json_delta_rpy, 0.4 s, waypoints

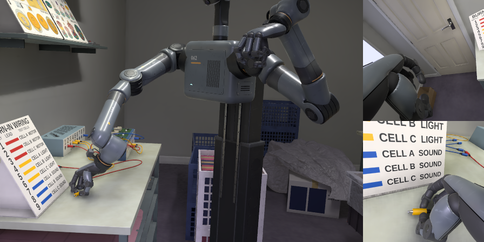R 641 -91 819, 37 9 -93, 8 -99 -7, 0, tips 17 33 107, 25 55 109, 6 44 66, -13 41 59. L 392 441 1298, 20 -2 -98, -97 11 -20, 10, tips 18 -28 107, 26 -65 109, 6 -44 75, -13 -40 67. Base. Camera 1233 1112 1307, -66 -74 -16, -75 66 4

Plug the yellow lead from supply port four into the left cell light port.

{"right": {"position": {"x": -0.4, "y": 0.3, "z": 22.1}, "rotation": {"roll": 0.0, "pitch": 0.0, "yaw": -0.5}, "thumb": {"thumb_x": 0.4, "thumb_y": 5.7, "thumb_z": -1.8}, "index": {"index_x": -1.0, "index_y": -4.1, "index_z": -1.9}, "middle": {"middle_x": 0.0, "middle_y": 1.0, "middle_z": -2.0}, "ring": {"ring_x": -0.1, "ring_y": 1.5, "ring_z": -2.3}}, "left": {"position": {"x": 0.1, "y": -0.3, "z": 0.1}, "thumb": {"thumb_x": -0.3, "thumb_y": -0.4, "thumb_z": -0.6}, "index": {"index_x": -0.1, "index_y": -0.6, "index_z": -0.5}, "middle": {"middle_x": 0.0, "middle_y": 0.0, "middle_z": -0.1}, "ring": {"ring_x": -0.4, "ring_y": -0.7, "ring_z": -0.5}}, "base": {"forward": 0.0, "left": 0.0, "turn_left": 0.1}}
